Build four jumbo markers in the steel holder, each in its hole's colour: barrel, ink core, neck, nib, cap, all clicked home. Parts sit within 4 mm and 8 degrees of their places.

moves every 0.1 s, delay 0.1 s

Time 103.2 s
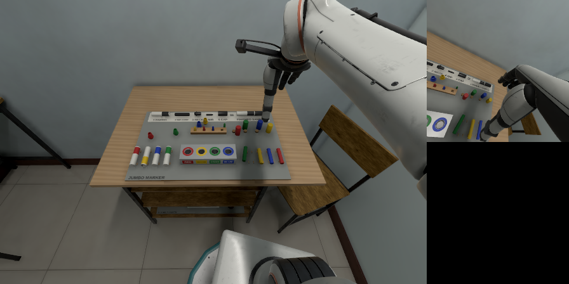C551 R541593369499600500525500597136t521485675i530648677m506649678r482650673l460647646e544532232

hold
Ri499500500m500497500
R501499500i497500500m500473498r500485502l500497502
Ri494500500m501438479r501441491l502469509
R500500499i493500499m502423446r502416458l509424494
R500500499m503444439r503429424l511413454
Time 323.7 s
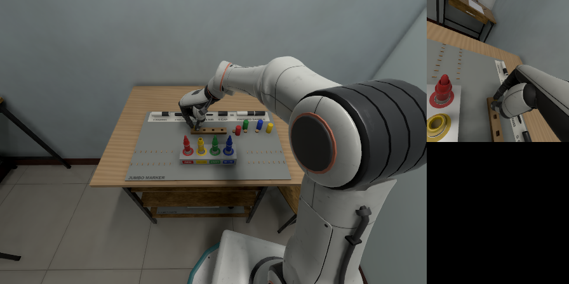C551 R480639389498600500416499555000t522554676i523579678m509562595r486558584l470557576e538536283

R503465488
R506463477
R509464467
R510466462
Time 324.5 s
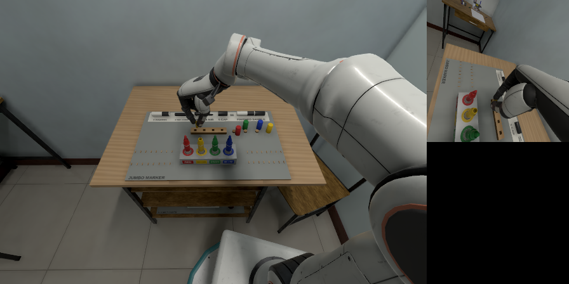C551 R482615367498600501417498555000t522554676i523579678m509563593r486559583l469558575e542531252

R507495474
R504502486
R502505494
R501503497
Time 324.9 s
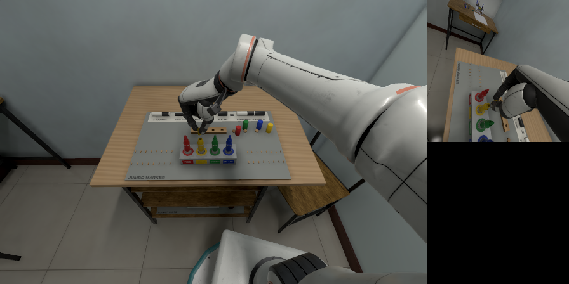C551 R485611354499600501417498555000t522554676i523579678m509563593r486559583l469558575e546531242

hold
hold
hold
hold
hold
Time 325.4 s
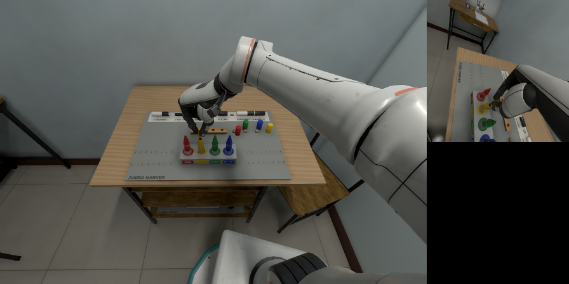C551 R485611353499600500417499555000t522554676i523579678m509563593r486559583l469558575e546531241

hold
R501500500
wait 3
R503502499501501501500t501511497i501491497m500500501
R504505499t502516495i503485495m500500499r500501499
R502505498501500501500t502518494i503483494m500500498r500501498l500501498
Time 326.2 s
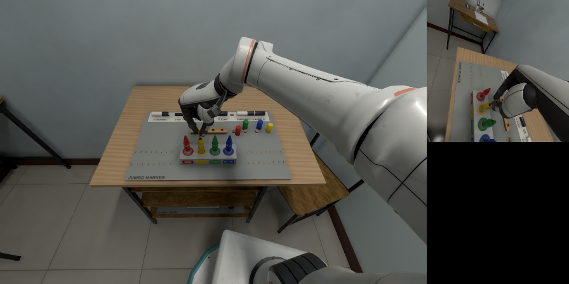C551 R485612353499600500417499556000t522554676i523579678m509563593r486559583l469558575e546531241

R501505499r500501497
R501505499m500501498r500501497l500501498
R501506499m500501498r500501498
R501508499
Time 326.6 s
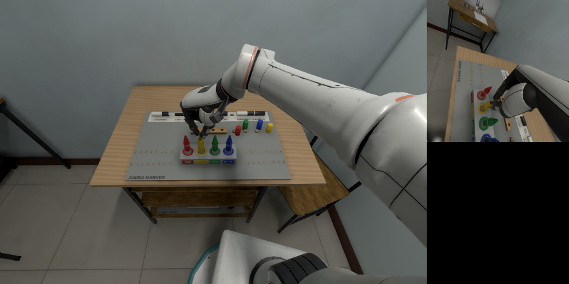C551 R486615353498600501417498556000t522555676i523579678m509564591r486560580l469559573e546531241

R501510499
R501509499
R501507499
R502508499
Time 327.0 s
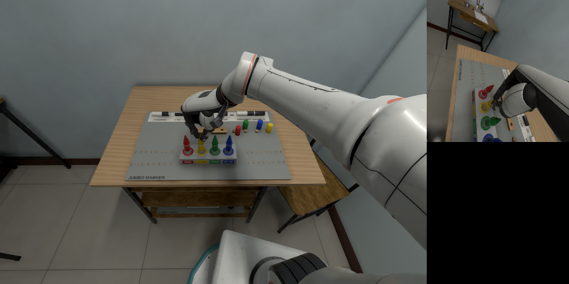C551 R486618353498600501417497556000t521555676i523579678m509564590r486561580l469559573e546531241

R502509499
hold
hold
R501505499
R501503499
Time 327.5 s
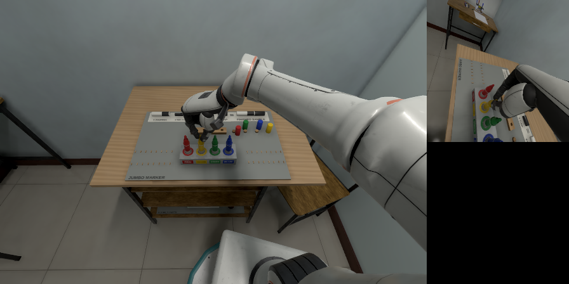C551 R488616353497600502418497557000t521555676i523579678m509564590r486561580l469559573e546529241

R501502499
R501501499
R501501500
R501501500
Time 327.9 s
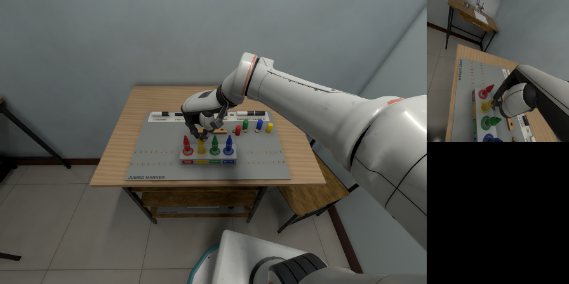C551 R486618353498600501417497556000t521555676i523579678m509564590r486561580l469559573e546531241

hold
hold
R501499500
hold
hold
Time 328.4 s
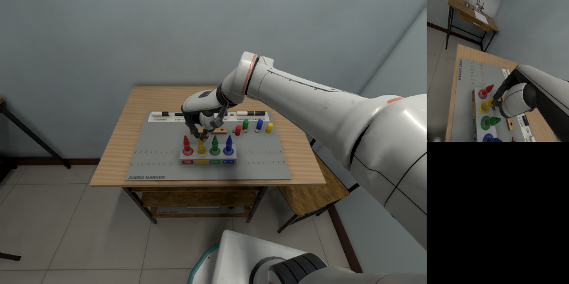C551 R486618353498600501417497556000t521555676i523579678m509564590r486561580l469559573e546531241

hold
R500501499500499500500t502510497i501490497
Rt500502500i500498500
R501501499t500499500i500501500
Rt500499500i500501500
R501501499500501500500t500498499i500502499
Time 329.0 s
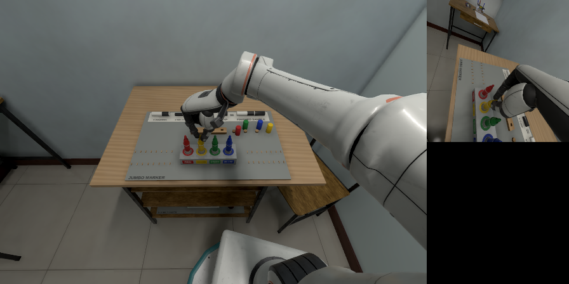C551 R486618353498600501416498555000t521554677i523580678m509564589r486561580l469559573e545531242

Rt500498500i500502500
Rt501497500i500503500
Rm500500501r500500501l500500501
Rt500498500i499502500m500501505r500497504l500500504
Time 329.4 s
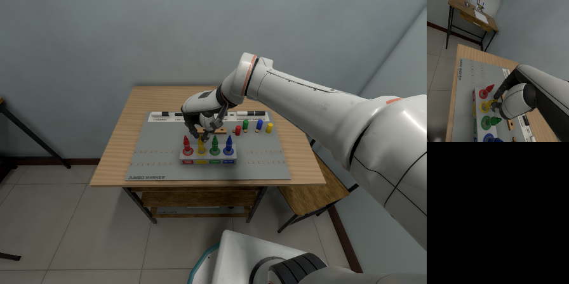C551 R486618353498600501417498556001t521551676i523582678m509564589r486561580l469559573e546531241

R501495500t500498500m500498509r500497509l500499505
R501489500m500495508r500499506l501498505
R501482500m499498508r500499504l501499504
R501478500m499500507r500500503l502497505
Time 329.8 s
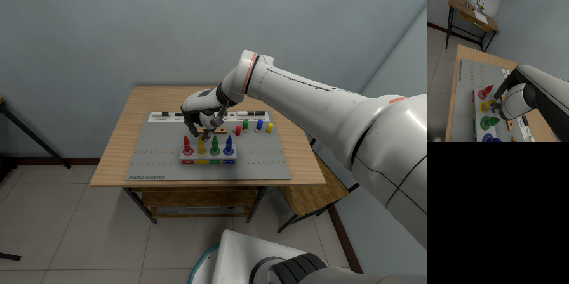C551 R486616353498600501417498556003t521549676i522584678m510562598r486558587l469558578e546531241

R501481500
R501487500r500500503l501498504
R501493499m500500502r500500503
Rm500500501r500500503l500500502
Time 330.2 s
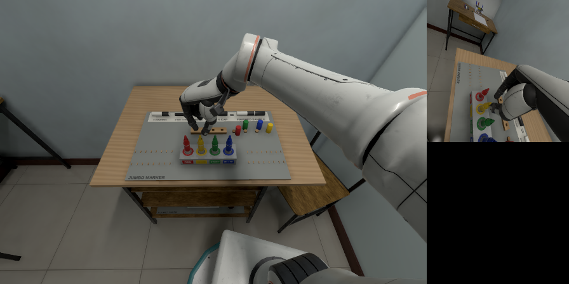C551 R486609353498600501417498556003t522549676i522584678m509562604r486557590l470555583e546531240

hold
hold
Ri500501500r500500501
Rt499492502i500512502m500500506
Rt499472504i500528504m499505531
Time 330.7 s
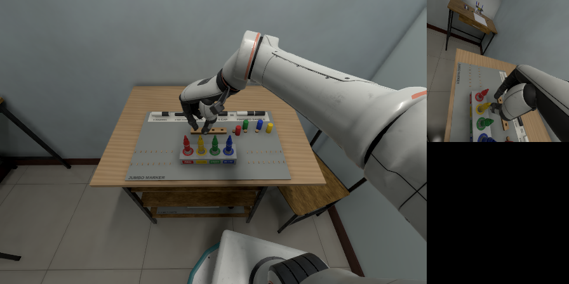C551 R486608353498600501417498555004t522548676i522585678m509562605r486557594l470555585e546531239

Rt500451502i503544503m497537561
Rt501447497i510547498m498569563
Rt501462495i510535495m500580538
Ri508519495m503544511
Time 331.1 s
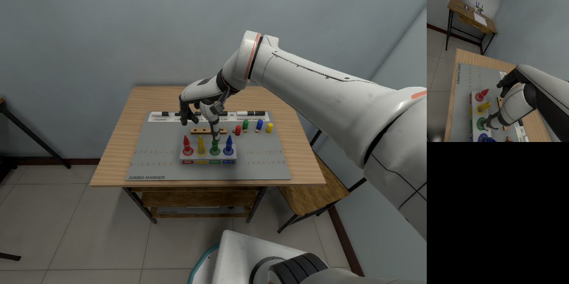C551 R486608353498600501417498555106t521496678i528635681m506611675r486557594l470555585e546531239

Rm503524500
hold
R501498500t500503501i501500500m501497500
R504495502500501500500t500508501i500495499m500489499
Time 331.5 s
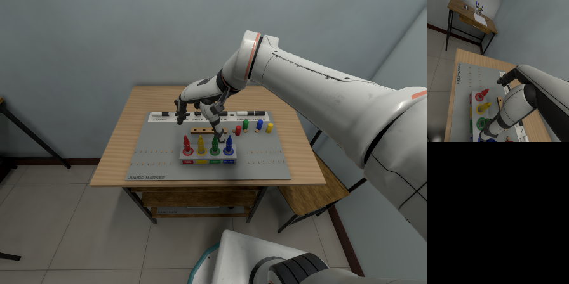C551 R486608353498600501417498555136t522484675i533643679m509648678r486557594l470555585e546531239

R509493506500503500500t500514501i500493499
R516497513500507500500t500513501i500493499m500490500
R524502519500511500500t500511500i500492499m500487500
R531506524500514500500t500512500i500489500m500488500
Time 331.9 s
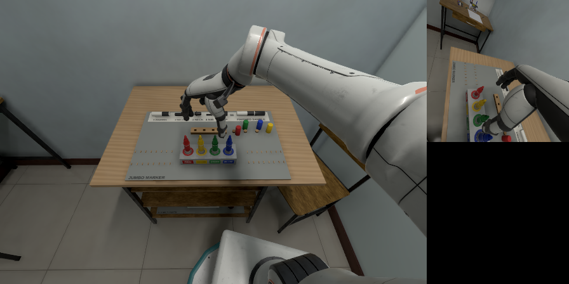C551 R490606356498600501420498560116t522498677i533635678m509635678r486557594l470555585e546531240

R534509527500515500500t500511500i500489500m500488500
R535512528500516500500t500511500i500488500m500488500
R535514529500517499500t500510500i500489500m500488500
R535515528500517499500t500510500i500489500m500488500
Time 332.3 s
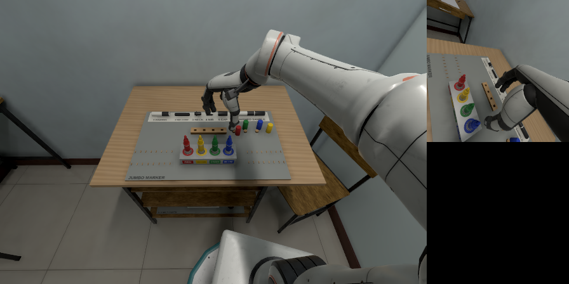C551 R505611369497600500438498578084t522513677i533620678m509617678r486557594l470555585e544531244

R534516527501516499500t500509500i500488500m500488500
R534518527501516499500t500509500i500488500m500488500
R533520527501516499500t500509500i500488500m500488500
R531523525501516499500t500510500i500488500m500488500
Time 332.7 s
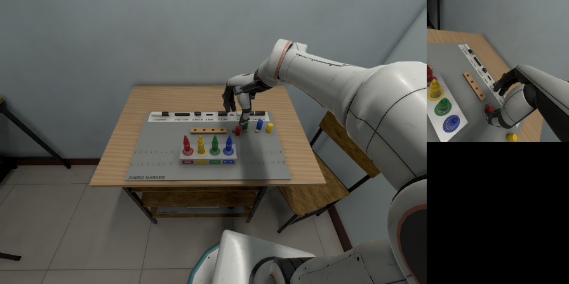C551 R518618380497600500456499590061t522523677i533607678m509603678r486557594l470555585e543531252

R528525523501516499500t500510500i500487500m500495500
R522525518501514499500t500511500i500494500m500495500
R515522512501511498500t500511500i500495500m500497500
R507515505501507498500t500503499i500498499m500496499r500500499l500501499
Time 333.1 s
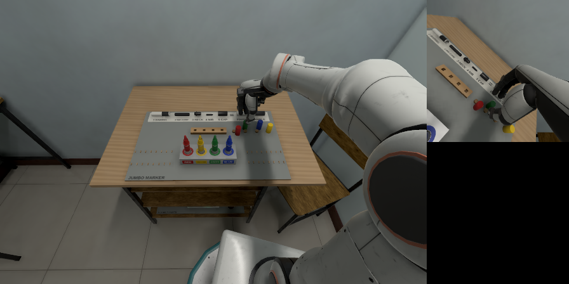C551 R531630391497600499480500598035t522537677i533592678m509593678r486557594l470555585e544531261

R502509501501503499500t500501500i500498500m500499500r499500500l500501500
R500504499t500501500i500499500
R500502499t500507499i500497500m500498500r500500499l501500499
Rt500503500i501500500m500499500r501500500l501500500
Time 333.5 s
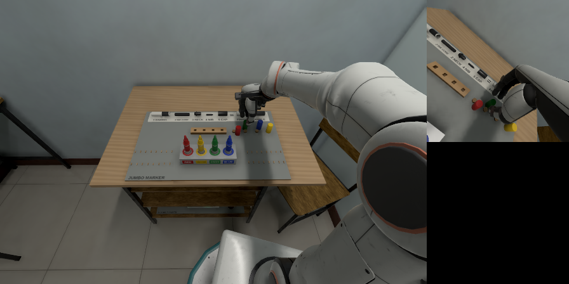C551 R532634392498600500485500599029t522540677i533590678m509591678r485557594l469556585e543532264

Ri500501500m500500501
Rm500501500r500500501
R501499499500501500500m500501500
hold
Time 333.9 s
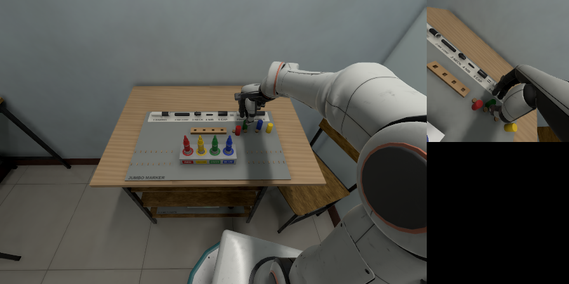C551 R532634392499600500485500599026t522542677i533590678m509590678r486557594l470556584e543532264

hold
R501503499
R502507499501500500500
R502511499
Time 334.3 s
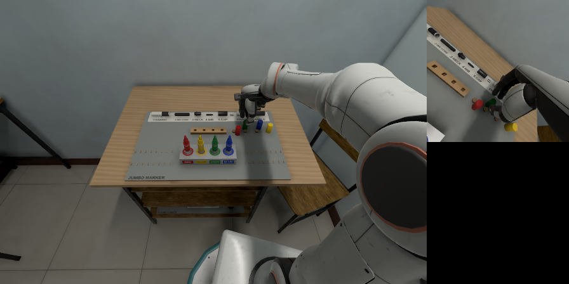C551 R532635392499600500485500599027t522542677i533590678m509590678r486557594l470556584e543532264

R501511499
R500510499
R500508499
R500504500
